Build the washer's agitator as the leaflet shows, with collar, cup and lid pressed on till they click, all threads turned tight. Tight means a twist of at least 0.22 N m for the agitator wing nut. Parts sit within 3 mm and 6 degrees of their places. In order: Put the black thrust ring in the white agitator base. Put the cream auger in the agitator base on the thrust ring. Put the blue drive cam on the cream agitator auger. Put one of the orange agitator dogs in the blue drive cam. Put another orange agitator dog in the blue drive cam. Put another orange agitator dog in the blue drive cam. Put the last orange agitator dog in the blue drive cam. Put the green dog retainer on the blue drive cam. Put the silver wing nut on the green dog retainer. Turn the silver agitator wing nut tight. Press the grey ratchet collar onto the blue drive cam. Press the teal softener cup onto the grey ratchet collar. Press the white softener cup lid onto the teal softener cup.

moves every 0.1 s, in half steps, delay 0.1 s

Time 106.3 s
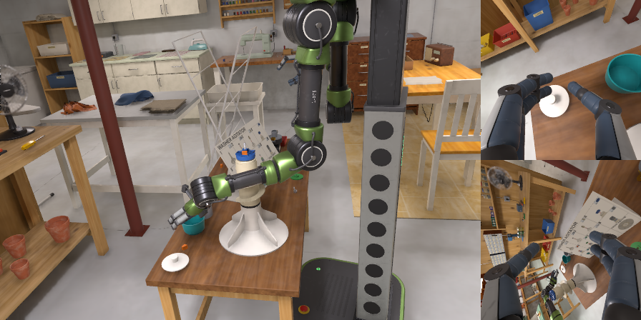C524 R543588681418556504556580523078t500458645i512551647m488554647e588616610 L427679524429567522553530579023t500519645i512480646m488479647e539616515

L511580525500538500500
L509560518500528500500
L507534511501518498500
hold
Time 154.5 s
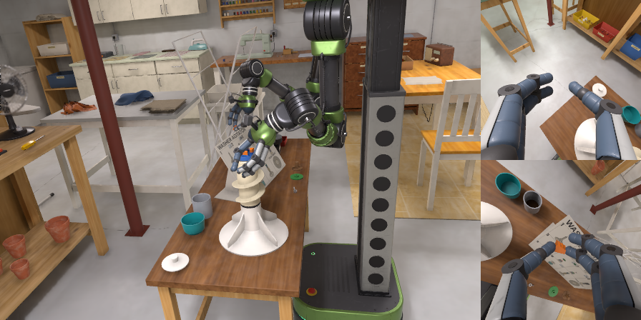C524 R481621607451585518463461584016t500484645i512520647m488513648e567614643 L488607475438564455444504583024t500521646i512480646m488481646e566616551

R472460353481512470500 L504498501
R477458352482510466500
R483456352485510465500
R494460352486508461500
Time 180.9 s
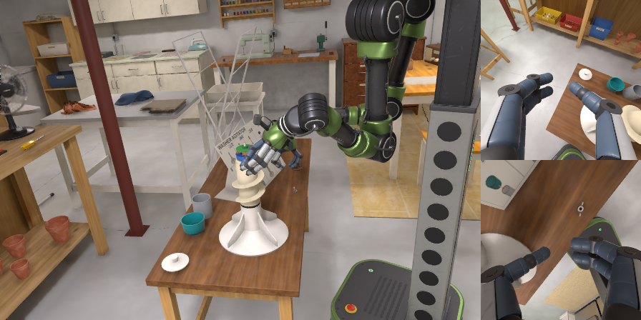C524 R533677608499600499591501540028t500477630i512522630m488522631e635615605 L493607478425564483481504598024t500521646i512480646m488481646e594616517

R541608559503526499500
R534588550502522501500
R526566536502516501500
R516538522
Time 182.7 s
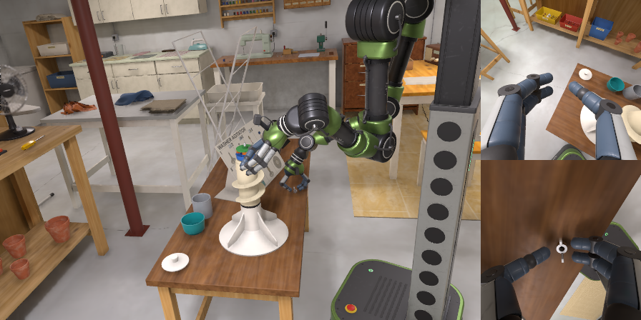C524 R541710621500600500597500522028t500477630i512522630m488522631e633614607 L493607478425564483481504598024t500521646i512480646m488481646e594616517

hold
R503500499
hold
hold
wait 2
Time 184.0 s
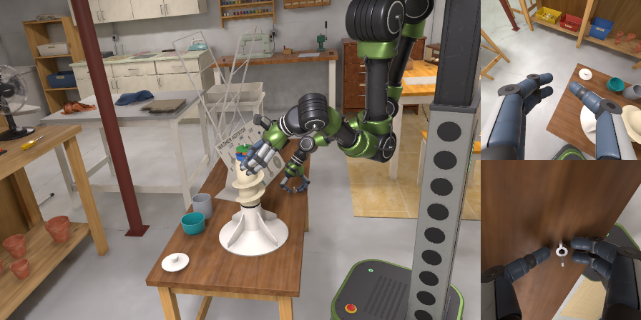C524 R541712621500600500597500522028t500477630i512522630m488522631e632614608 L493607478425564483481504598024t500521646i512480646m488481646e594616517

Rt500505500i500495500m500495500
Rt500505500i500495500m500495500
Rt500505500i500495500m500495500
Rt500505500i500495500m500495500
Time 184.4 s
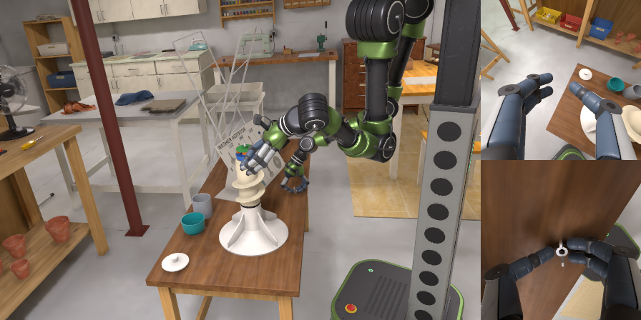C524 R541712621500600500597500522016t500483630i512516631m488517631e632614608 L493607478425564483481504598024t500521646i512480646m488481646e594616517

Rt500505500i500495500m500495500
Rt500505500i500495500m500495500
Rt500500499i500495500m500499500
Rt500502498i500499499m500499499
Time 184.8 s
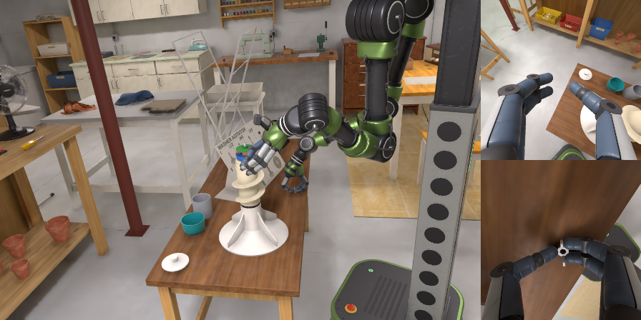C524 R541712621500600500597500522007t500488630i512511631m488512631e632614608 L493607478425564483481504598024t500521646i512480646m488481646e594616517

Rt500504497i500498498m500497498
hold
Ri500499499m500498499
Ri500498499
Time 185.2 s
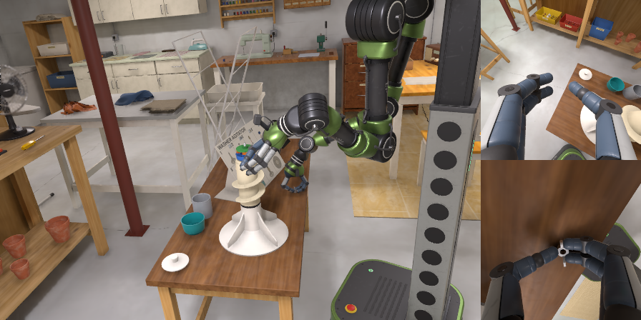C524 R541712621500600500597500522006t500488629i512511630m488512631e632614608 L493607478425564483481504598024t500521646i512480646m488481646e594616517

Rm500497499
hold
hold
R500476500m500497498
R502450501
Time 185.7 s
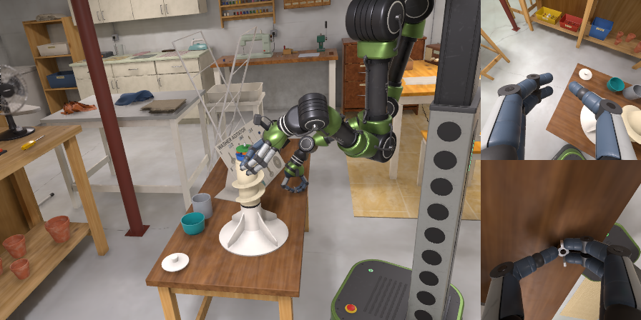C524 R541712621500600500597500522006t500488629i512511630m488512631e632614608 L493607478425564483481504598024t500521646i512480646m488481646e594616517

R502416501
R504400499i500497498
R503416499
Rt500504498m500496498
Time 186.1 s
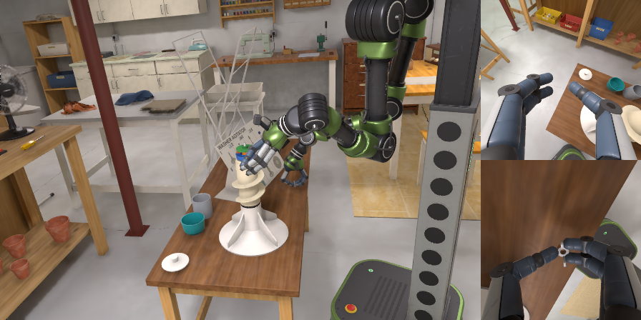C524 R541702621500600500597500523006t500488629i512511630m488512630e637615606 L493607478425564483481504598024t500521646i512480646m488481646e594616517

R502478501
hold
hold
hold
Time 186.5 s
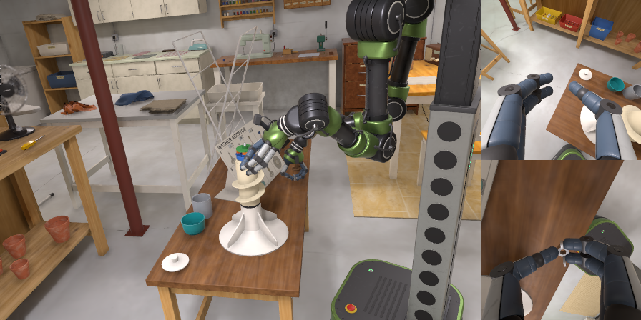C524 R541696621500600500597500522006t500488629i512511630m488512630e639615606 L493607478425564483481504598024t500521646i512480646m488481646e594616517

B499501500
B496506498
B489517496
B480530492
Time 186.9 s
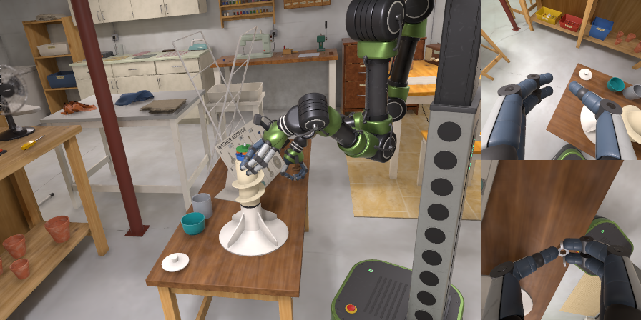C524 R542696620500600500597500522006t500488629i512511630m488512630e640615605 L493606478425564483481504598024t500521646i512480646m488481646e594616516

B472541490
B468548488
B466551487
B466551486
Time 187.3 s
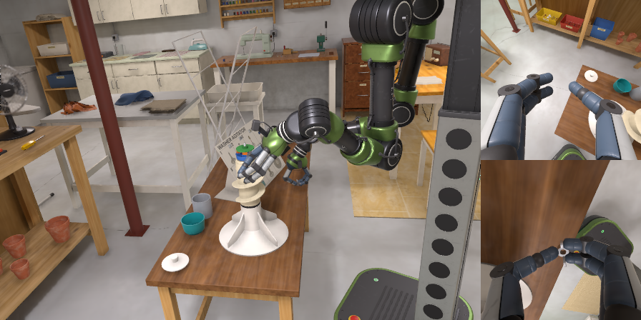C524 R543695604500600500598500520006t500488629i512511630m488512630e641616586 L491606463424564485484504599024t500521646i512480646m488481646e593616499

B468547488
B473540490
B480530492
B488518495
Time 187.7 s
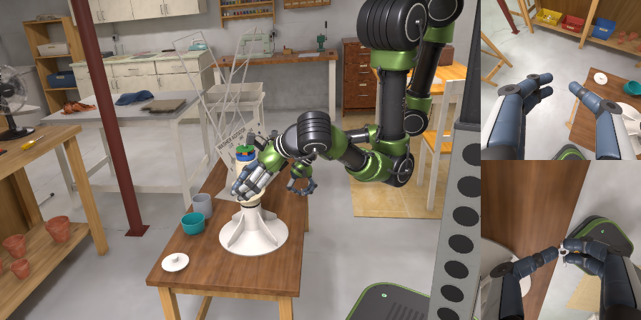C524 R545695583500600501599500516006t500488629i512511630m488512630e642615562 L487607444424564488488504599024t500521646i512480646m488481646e591616477

hold
hold
hold
hold
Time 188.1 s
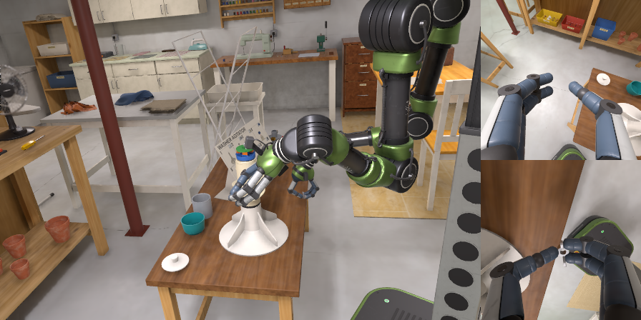C524 R545695579500600500599500515006t500488629i512511630m488512630e642615557 L486607440424564489488504599024t500521646i512480646m488481646e590616472

hold
hold
hold
hold
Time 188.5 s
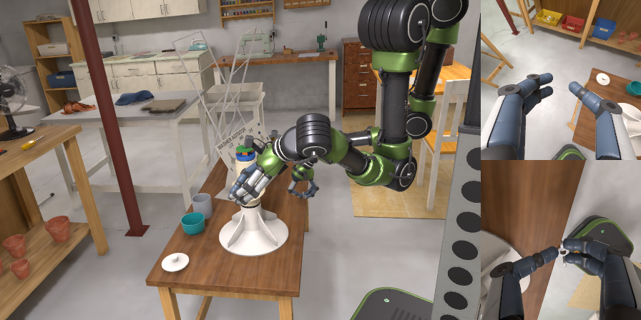C524 R545695579500600500599500515006t500488629i512511630m488512630e642615557 L486607440424564488488504599024t500521646i512480646m488481646e590616472

hold
hold
hold
hold
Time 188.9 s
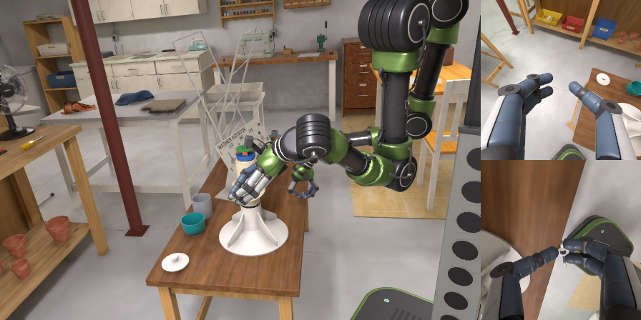C524 R545696579500600500599500515006t500488629i512511630m488512630e642615557 L486607440424564488488504599024t500521646i512480646m488481646e590616472

hold
R491458490500498500500 L505530527500514500500t500502499i500498500m500497500
R479416482500496500500 L507562553500528500500t500511499i500490500m500488500
R467380474500494500500 L509590577500540500500t500513500i500488500m500486500
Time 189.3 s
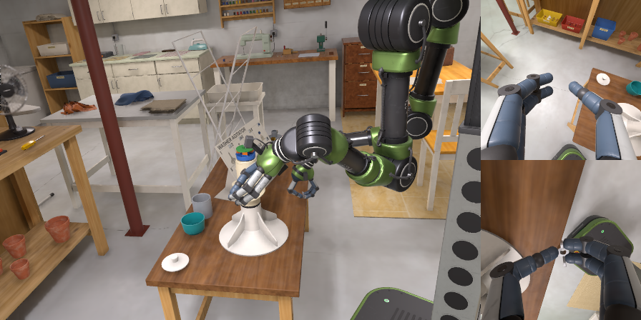C524 R545695579500600500599500515006t500488629i512511630m488512630e642615557 L486607441424564489489504599024t500521646i512479646m488481646e590616472

R465366471500492500500 L511600586500544500500m500489500
R464362469500492500500 L510604588501544498500
R462362468500492500500 L509606590503546499500
R460362467500492500500 L509604590503546499500
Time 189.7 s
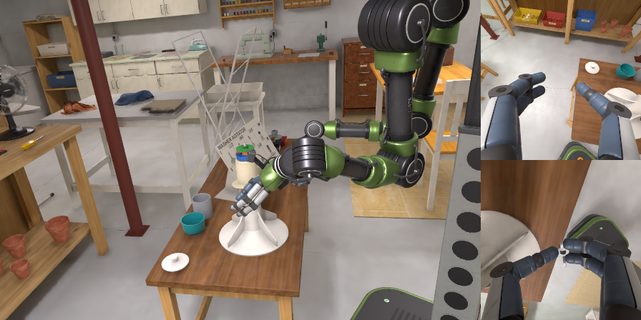C524 R539675575500600500598500519006t500488629i512511630m488512630e641615557 L487622454423564506511504599048t500533646i512468646m488468646e597615475

R459362465500492500500 L510604588503546499500
R457364464498492499500 L510604588501546498500
R455366464498490499500 L510604588501546498500
R452368460498490499500 L509604590501546498500
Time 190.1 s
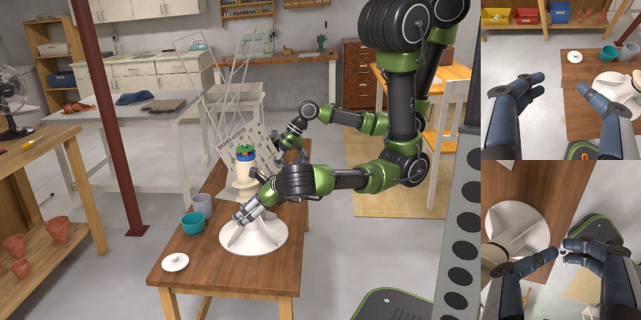C524 R533654569499600501597501523006t500488629i512511630m488512630e634614557 L488639468428564525535503594049t500534646i512467646m488467646e599615475

R449370457501490498500 L509604590501546498500
R444372455501488498500 L509604590502546501500
R440376452500488500500 L509604590502546501500
R433380447500486500500 L509604590501546498500
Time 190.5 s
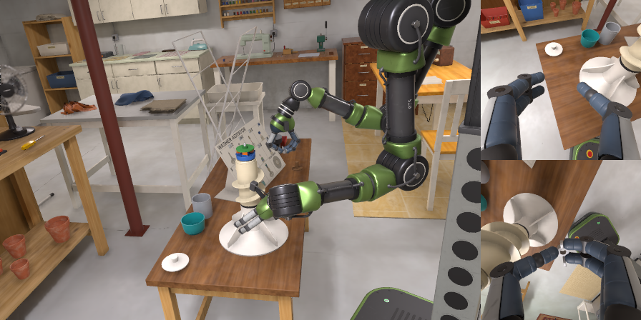C524 R525634563500600500596500529006t500488629i512511630m488512630e621611557 L489655483436565542557503582049t500534646i512467646m488467646e596615472

R427390443500486500500 L507604589501546498500
R417404435500482500500 L507604589501546498500
R408424428498480499500 L507602589501546498500
R403454424498480499500 L509598585501544498500
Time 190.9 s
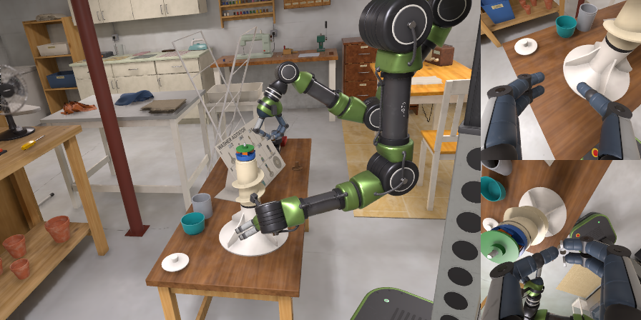C524 R513617554500600501593500536006t500488629i512511630m488512630e605603556 L489672497449565557575502566049t500534646i512467646m488467646e588616468

R407480426499482502500 L509590579500540500500
R422498437499484502500 L508572564500532500500
R444504453499488502500 L506554549500524500500
R467504472499492502500 L505530529
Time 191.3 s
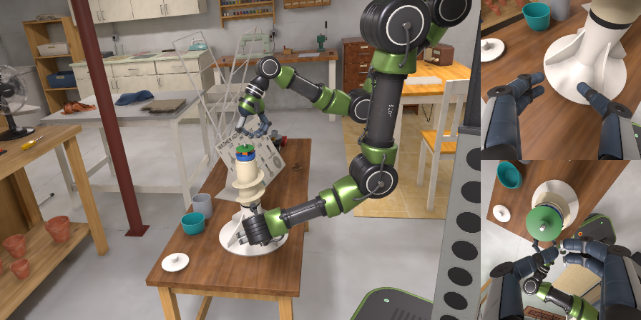C524 R498612542501600500589499546006t500488629i512511630m488512630e592594552 L490687510463564567588502548049t500534646i512467646m488467646e575616467

L505514516500508500500
hold
hold
hold
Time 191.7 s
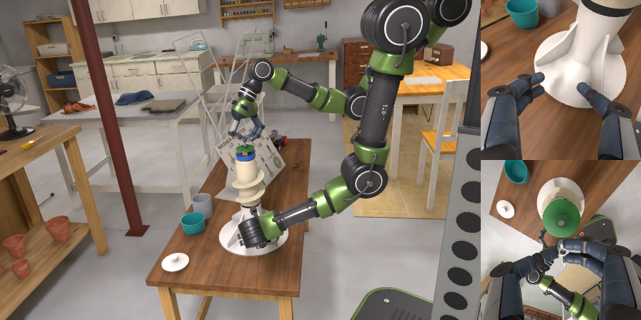C524 R494612539500600500587500549006t500488629i512511630m488512630e589591551 L491691514467564569591502542049t500534646i512467646m488467646e570615468

hold
R494502517500514500500
R486506533500528500500
R482510545500536500500
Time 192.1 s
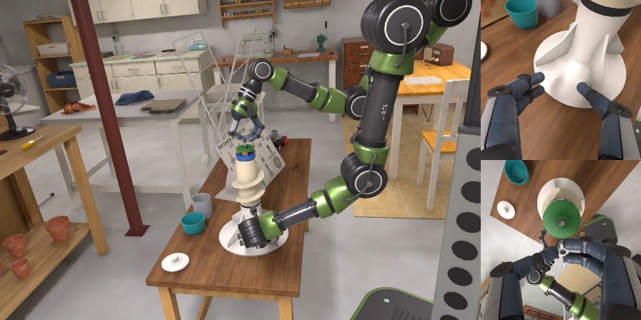C524 R494613540500600500589500546006t500488629i512511630m488512630e589591551 L491691514467564569591502542049t500534646i512467646m488467646e570615468

R482512545499536502500 L502502501
R489512532499526502500 L499518510
R496512518 L497538522
R500512506 L494552530
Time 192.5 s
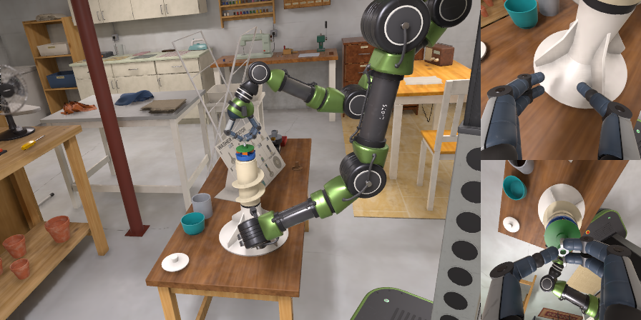C524 R490614546500600500595500530006t500488629i512511630m488512630e588590552 L490693515467564569591502542049t500534646i512467646m488467646e570615468

R501512503 L496556530
R502510501 L497550522
R504508501 L500542513
R504508501 L501532504
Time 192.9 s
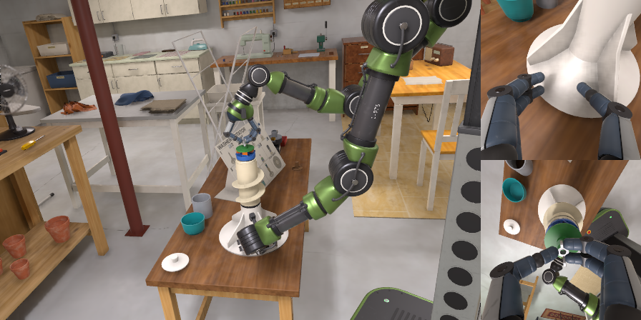C524 R490617546500600500596500528006t500488629i512511630m488512630e589591552 L489701519467564569591502542049t500534646i512467646m488467646e562614469

R504510499 L501526503
hold
hold
L504512501
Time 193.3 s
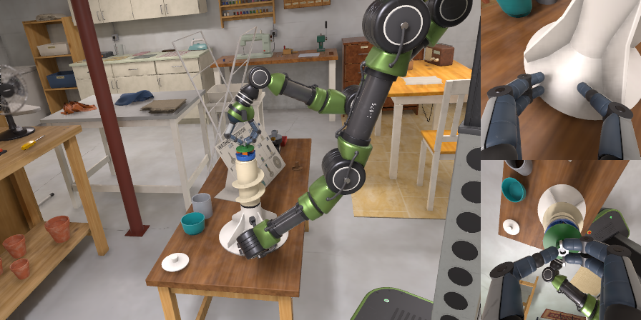C524 R490618546499600500596501528006t500488629i512511630m488512630e589591552 L489704519468564570591501541050t500534645i512467646m488467646e557612469

hold
R502500501
hold
Rt500503499
Rt500501500i500499500m500499500
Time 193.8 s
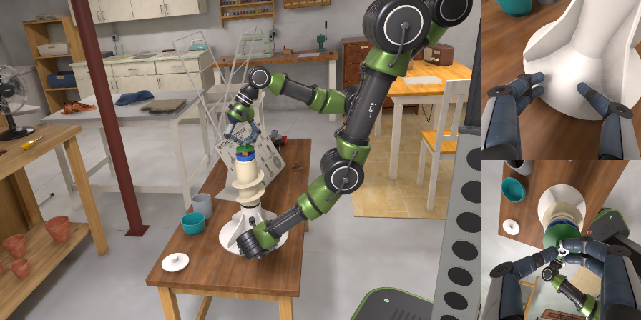C524 R490618546500600500596500528007t500488630i512511630m488512630e589591553 L489704519468564570591500541049t500534645i512467646m488467646e556612469

Rt500499500i500501500m500501500
Rt500498500i500502500m500502500 Lt500501501
Rt500497500i500504500m500504500
Rt500496500i500505500m500505500
Rt500487499i500514500m500513500
Rt500488500i500512501
hold
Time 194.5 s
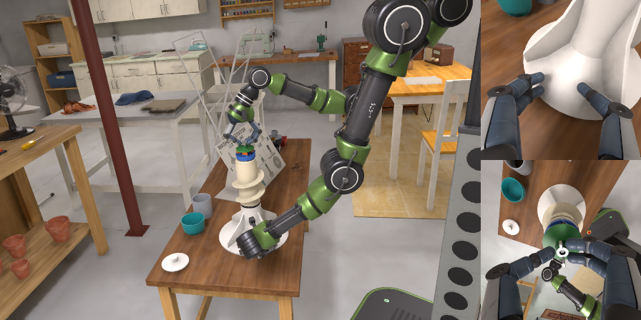C524 R491618546500600500596500528018t500482630i512517630m488518630e589591553 L489704519468564570591500541050t500534645i512467646m488467646e556612469

hold
hold
R502496501
R502492501
R508486503500496500500 Lt500501502
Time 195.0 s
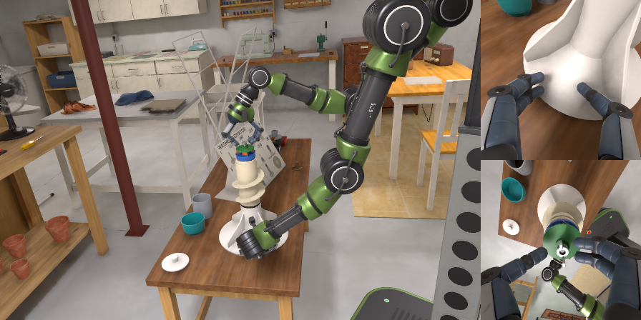C524 R491618546500600500596501528036t500473630i512526631m488526630e589591553 L489704519468564570591500541050t500534645i512467646m488467646e556612469

R515482505500492500500
R531482509
R546486514
R559494518
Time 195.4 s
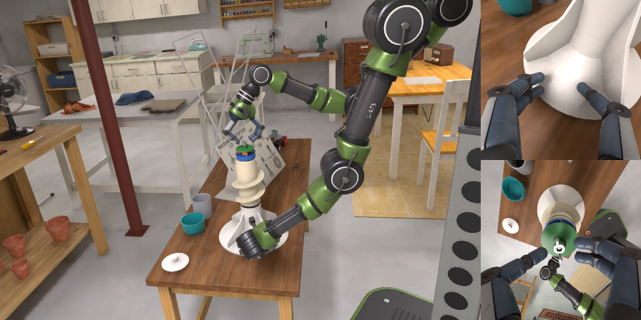C524 R492616547499600500595501531036t500473630i512526631m488526630e590592553 L489704519468564570591500541049t500534646i512467646m488467646e556612469

R563502520501498498500
R549504500501494498500
R526504479501488498500 Lt500502500
R495504466500484500500
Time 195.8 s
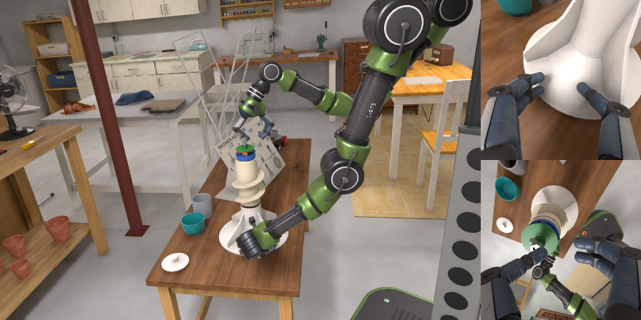C524 R501615549499600500595501533036t500473630i512526631m488526630e596597554 L489704519468564570591500541049t500533646i512467646m488467646e556612469

R469502468500482500500
R453500484500482500500
R446500503500482500500
R452502528500482500500 Lt500502501
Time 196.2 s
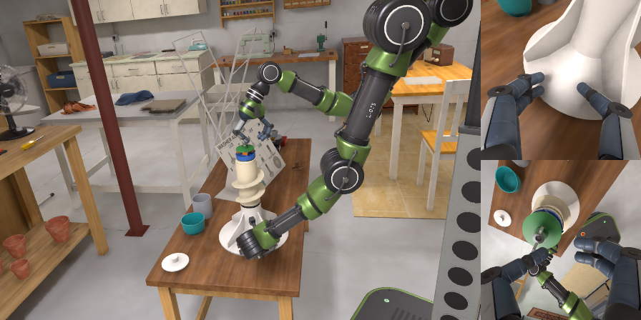C524 R499616545500600500591500541034t500475629i512526631m488526630e594595553 L489704519468564570591500541049t500534645i512467646m488467646e555612469

R465502547500482500500
R489500557500480500500t500498501
R510498558500480500500t500498500
R532500547500482500500t500499500
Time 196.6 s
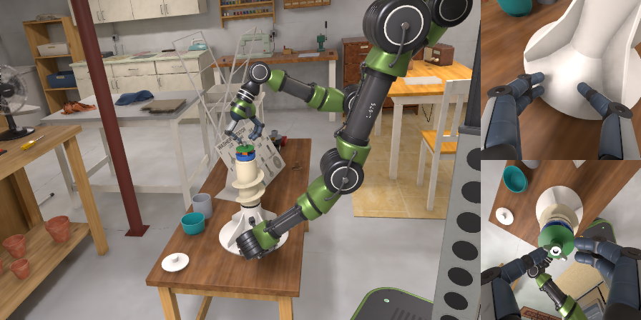C524 R492616549500600500587500550036t500473630i512526631m488526630e588590555 L489704519468564570591500541050t500534645i512467646m488467646e556612469

R548500531500482500500
R552500507498482499500t500502499
R549500485498482499500t500503499
R533500465498480499500t500504499
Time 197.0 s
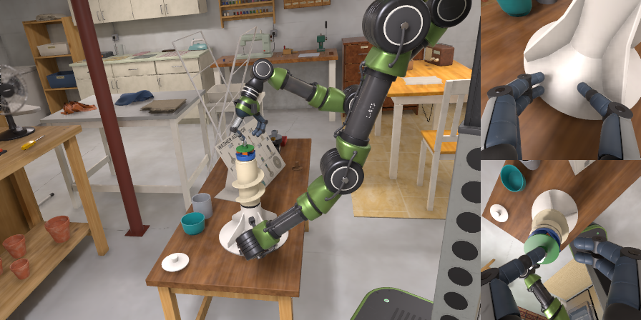C524 R497616555500600500581500558039t500470630i512526631m488526630e591593559 L489704519468564570591500541050t500534645i512467646m488467646e556612469

R515500450500480500500
R488500449500480500500t500502500
R468502457500480500500
R451502477500480500500
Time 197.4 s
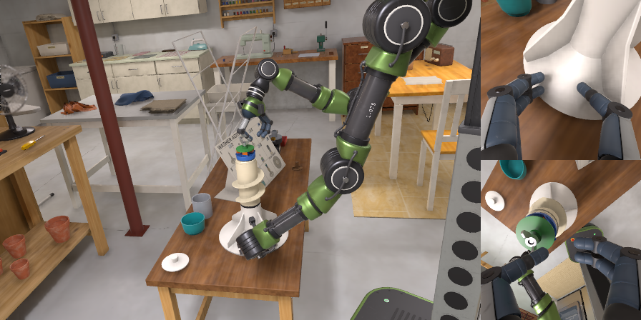C524 R501616549500600500575500566034t500475629i512526631m488526630e593595557 L489704519468564570591500541049t500534645i512467646m488467646e556612469

R443502499500482500500t500498501
R449500525500482500500t500497501
R462500544500482500500t500496501
R485500556500482500500 Lt500502501
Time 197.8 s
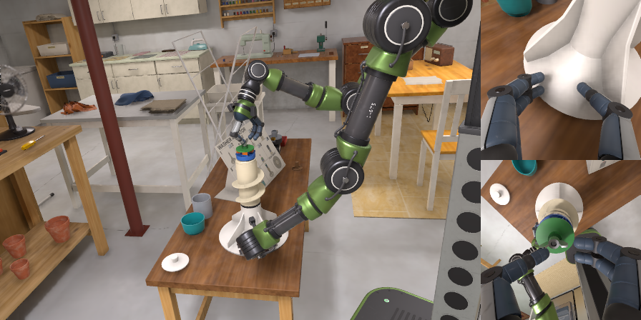C524 R493616547500600500567500574034t500475629i512526631m488526630e587589557 L489704519468564570591500541050t500534645i512467646m488467646e556612469

R506500557500482500500t500498501
R529500550500482500500
R544500532500480500500t500501500
R552500509500482500500t500503499
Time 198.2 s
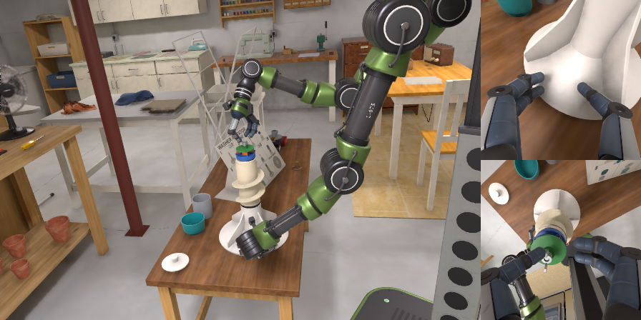C524 R492616555500600500560500580039t500470631i512526631m488526630e584586561 L489704519468564570591500541050t500534646i512467646m488467646e556612469

R549500485500480500500
R536500464500480500500t500504498
R517500451500480500500
R490502448500480500500t500501500
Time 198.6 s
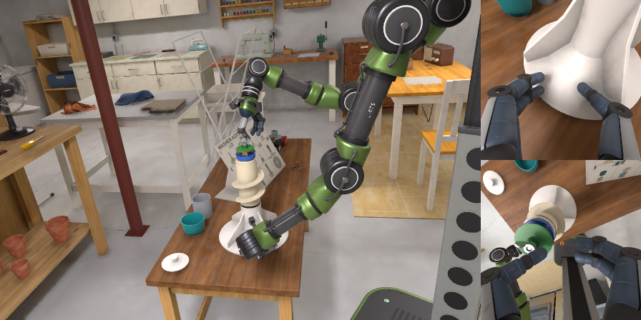C524 R499616555500600500551500586036t500473629i512526631m488526630e588590561 L489704519468564570591500541050t500534646i512467646m488467646e556612469

R469502455501480498500
R452502475501482498500t500498501
R442502495500482500500t500497502
R449500520500482500500t500496502
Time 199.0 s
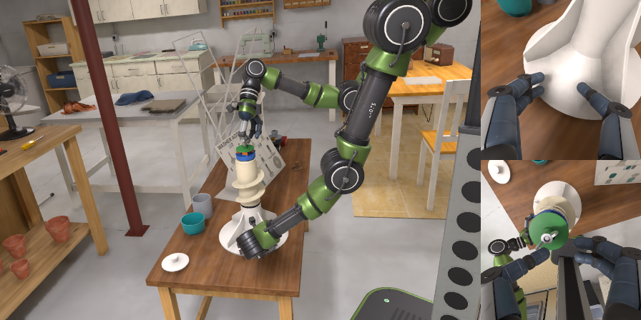C524 R496616548500600500542500591033t500476628i512526631m488526630e585587558 L489704519468564570591500541049t500534646i512467646m488467646e556612469

R458498541499482502500t500496502
R481498555499482502500
R504500556499482502500
R526500547500482500500
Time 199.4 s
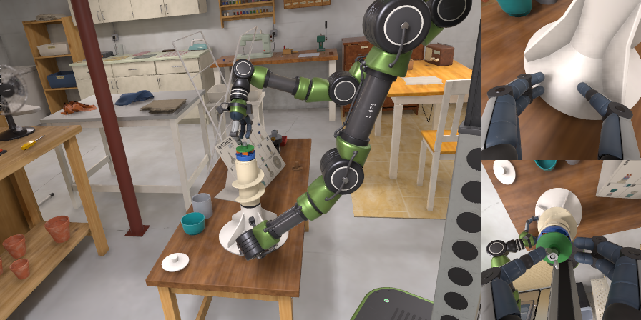C524 R489616552500600500533500595038t500471631i512526631m488526630e578579561 L489704519468564570591500541050t500534646i512467646m488467646e556612469

R542500531500480500500t500502499
R551500507500480500500t500503498
R551502486500480500500t500504498
R538500464501480498500
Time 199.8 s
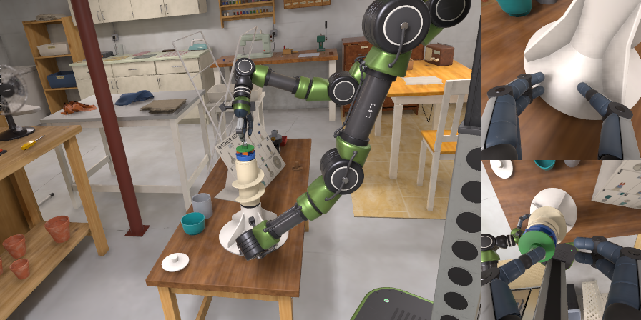C524 R493616558499600500523500597039t500470630i512526631m488526630e580581563 L489704519468564570591500541050t500534646i512467646m488467646e556612469

R519502450501480498500t500502500
R493502447501480498500
R470502452500480500500t500499501
R453502471500482500500t500497501
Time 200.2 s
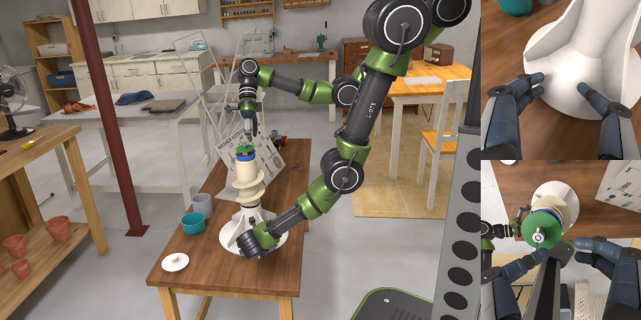C524 R497616552500600500513500599033t500476628i512526631m488526630e582583561 L489704519468564570591500541049t500534646i512467646m488467646e556612469

R444502491500482500500 Lt500502500
R447500518500482500500t500496501
R457498538500482500500t500497501
R478498552500482500500
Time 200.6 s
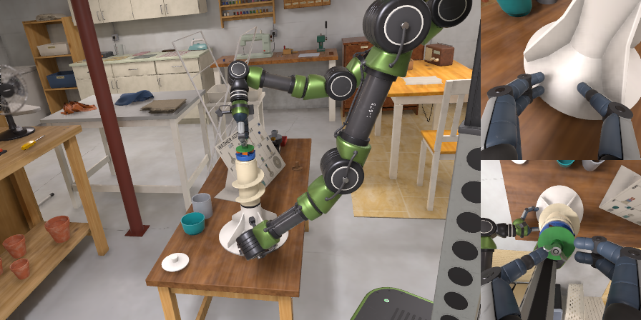C524 R489617549500600500502500600036t500473629i512526631m488526630e575573560 L489704519468564570591500541050t500534645i512467646m488467646e556612469

R501498553500482500500
R526500547500482500500t500502500 Lt500501501
R544500532500480500500
R552502509500480500500t500504499
